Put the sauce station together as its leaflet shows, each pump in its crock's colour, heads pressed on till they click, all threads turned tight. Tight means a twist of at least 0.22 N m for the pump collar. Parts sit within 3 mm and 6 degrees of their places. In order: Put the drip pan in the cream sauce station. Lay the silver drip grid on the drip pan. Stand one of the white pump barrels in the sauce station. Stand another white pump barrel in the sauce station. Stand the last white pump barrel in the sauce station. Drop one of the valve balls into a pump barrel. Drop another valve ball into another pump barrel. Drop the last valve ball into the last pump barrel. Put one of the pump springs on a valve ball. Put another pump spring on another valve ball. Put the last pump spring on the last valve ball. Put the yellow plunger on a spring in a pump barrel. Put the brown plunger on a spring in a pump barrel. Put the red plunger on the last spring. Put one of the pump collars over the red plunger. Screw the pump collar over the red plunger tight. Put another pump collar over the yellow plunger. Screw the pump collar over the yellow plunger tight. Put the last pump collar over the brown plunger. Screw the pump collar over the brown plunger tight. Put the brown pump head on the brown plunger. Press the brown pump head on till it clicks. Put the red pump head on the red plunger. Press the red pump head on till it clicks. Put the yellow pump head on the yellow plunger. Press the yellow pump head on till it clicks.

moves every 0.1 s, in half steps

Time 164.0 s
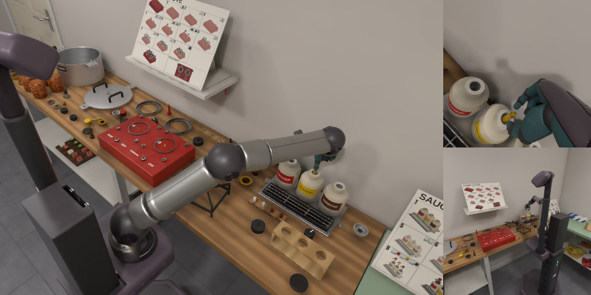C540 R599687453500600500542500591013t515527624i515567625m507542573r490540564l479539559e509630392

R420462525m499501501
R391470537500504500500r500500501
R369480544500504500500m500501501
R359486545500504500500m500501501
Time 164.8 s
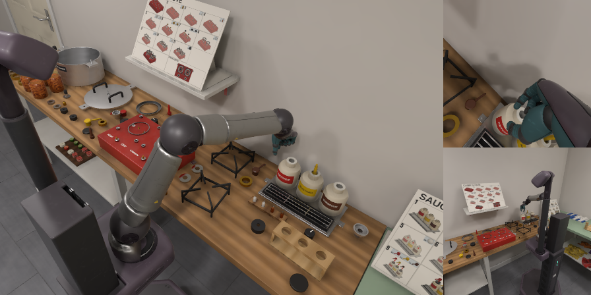C540 R559681466501600500546499589014t515527624i515567625m506544574r490540566l479539560e482608390

R355498547500504500500
R357500547500504500500
R357500545500504500500
R357502545500504502500
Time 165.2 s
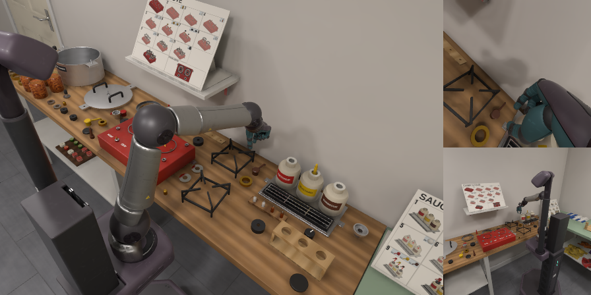C540 R537681474501600500548499588014t515527624i515567625m506544574r490540566l479539560e467602390

R357502545500504502500
R357502545500504500500
R357504545500504500500
R357504545500504500500
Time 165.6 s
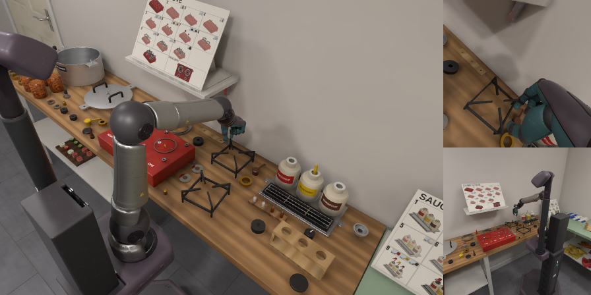C540 R514682481501600500550500587014t515527624i515567625m506544574r490540566l479539560e455600389

R357504545500504500500
R357504545500504500500
R357506545500506500500
R357508545
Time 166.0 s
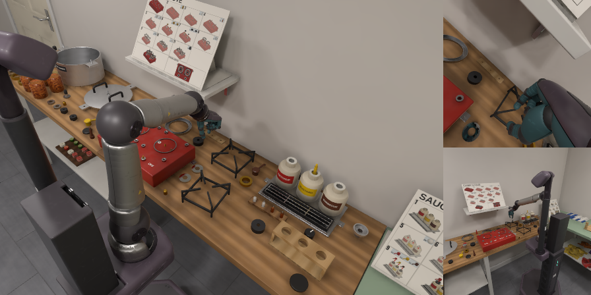C540 R492683488501600500552500585014t515527624i515567625m506544574r490540566l479539560e448599387

R357508545502506502500
R357508545
R359508545502504502500
R359510545500504500500
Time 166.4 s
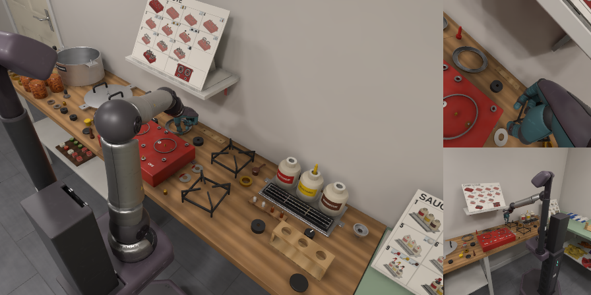C540 R472684495500600500554500584014t515527624i515567625m506544574r490540566l479539560e447599388

R359510547500506500500
R357510547
R357512545500506500500
R357512545
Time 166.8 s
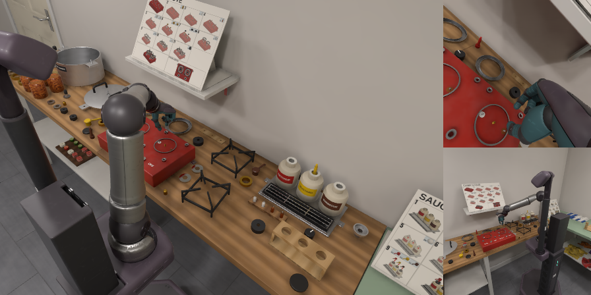C540 R447686503501600499556500583014t515527624i515567625m506544574r490540566l479539560e449600397

R359514545502504500500
R359514545502504502500e494524592
R359516545502504502500
R359518543500506502500
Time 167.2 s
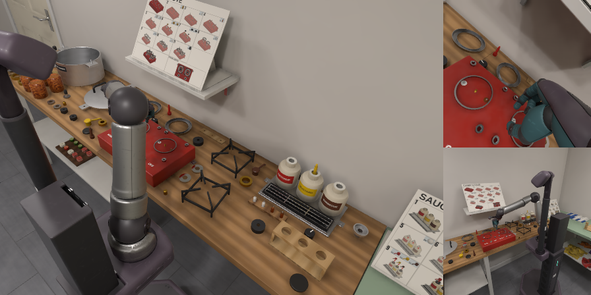C540 R424689511500600500558500581014t515527624i515567625m506544574r490540566l479539560e448603410

R359520543
R359520543500504500500
R359522545502504500500
R359524545502504500500
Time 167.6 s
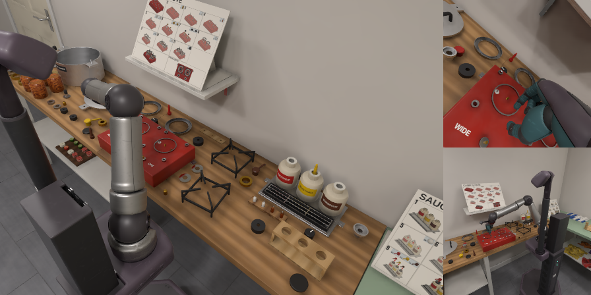C540 R402692518500600500560500580014t515527624i515567625m506544574r490540566l479539560e440610426

R361528543502504500500
R361530543500504500500
R361534541500504500500e407586578
R363538541500504500500e401596572
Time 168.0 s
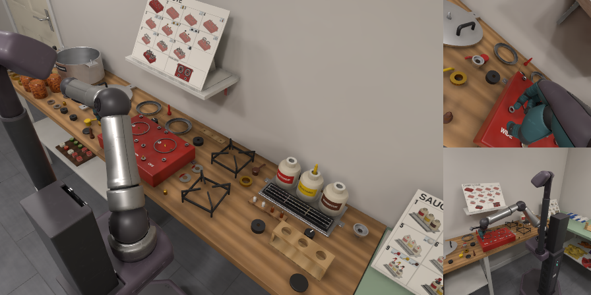C540 R380697525500600500562500578014t515527624i515567625m506544574r490540566l479539560e427621439

R369548540502504500500e396604563
R379556536502504500500
R404560528502504500500
R433558520
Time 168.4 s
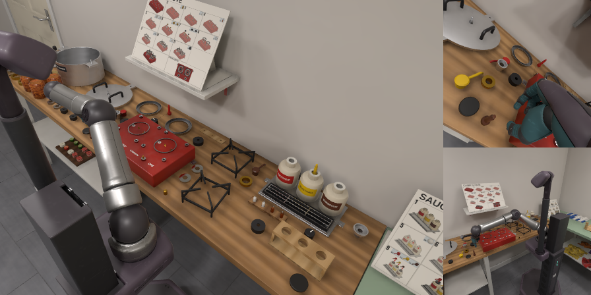C540 R362706531501600500564500577014t515527624i515567625m506544574r490540566l479539560e412637447

R463542510
hold
hold
hold
hold
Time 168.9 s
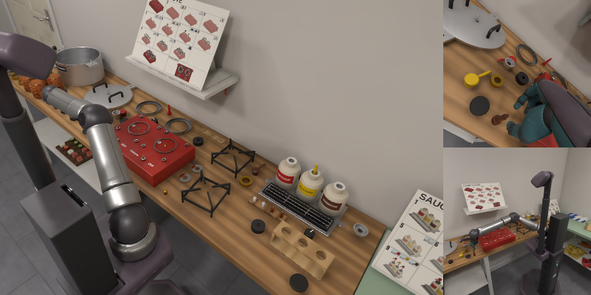C540 R358710532500600500564500577014t515527624i515567625m506544574r490540566l479539560e407643449

hold
hold
R504498496
hold
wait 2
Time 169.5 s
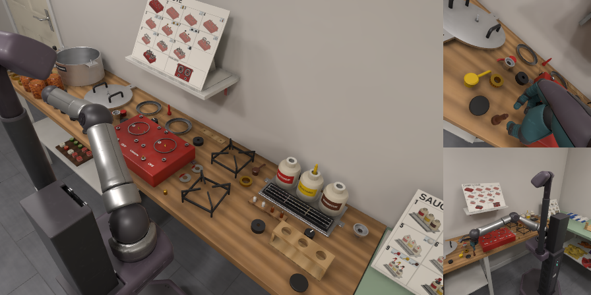C540 R359710532500600500564500577014t515527624i515567625m506544574r490540566l479539560e407642449

hold
R498512500
R494524502500502500500
R494538502
R494544502
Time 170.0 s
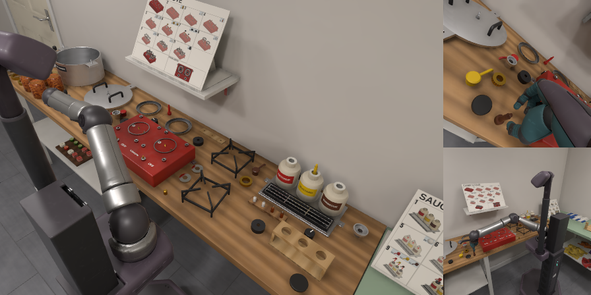C540 R358713532500600500564500576014t515527624i515567625m506544574r490540566l479539560e406644449

R496540500
R498530498t500504500i500495500
R500518498
Rt500504500i500495500
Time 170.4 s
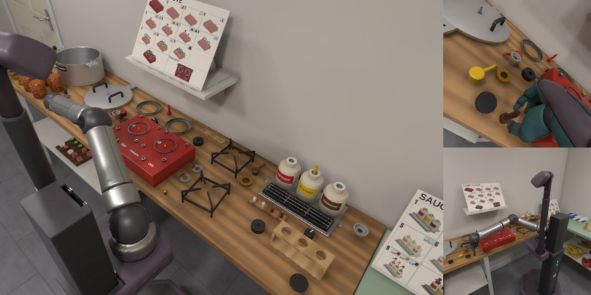C540 R357719533500600500565500576010t515529624i515564626m506544574r490540566l479539560e405647450

Rt500503500i500494500
Rt500503500i500495500
Rt500503500i500494500
Rt500503500i501494500
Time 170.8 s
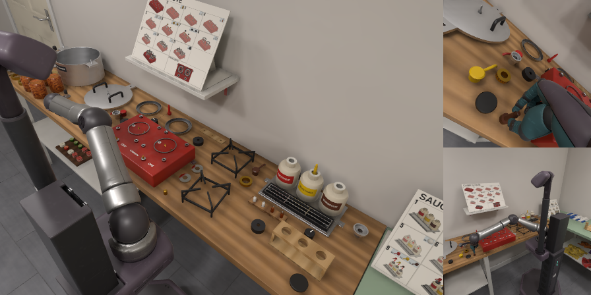C540 R358719533500600500565500576003t515533624i516558626m506544574r490540566l479539560e405647450

Rt500501500
Rt501508498i502491497m500500499r500500499l500500499
Rt502517494i503483492m500500497r500500497l500500498
Rt503525490i504478488l501500497
